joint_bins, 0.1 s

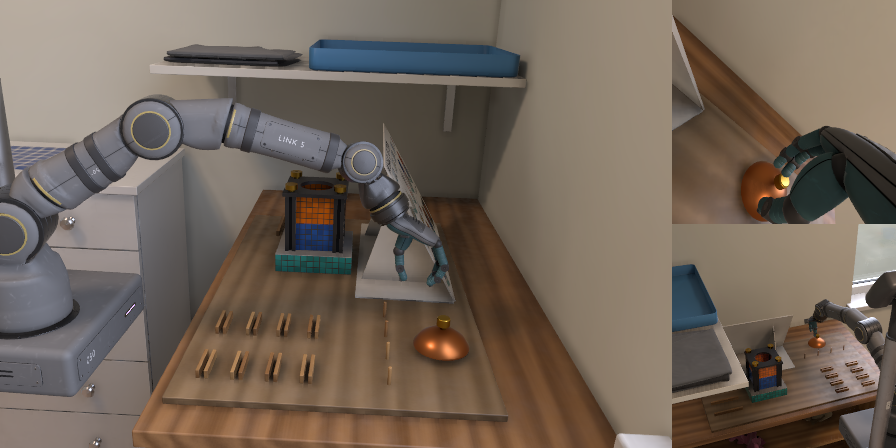R joints -13 48 -4 58 -12 40 25, 681 99 923, -1 -1 -100, 99 -12 -1, 32, tips 13 17 104, 20 62 105, 6 61 105. Torso joints 495. Base. Camera 600 -832 1344, -6 94 -34, 100 7 3

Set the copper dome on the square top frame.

134 140 131 110 130 133 120 102 128 128 128 128 128 128 128 128 128 128 128 128 128
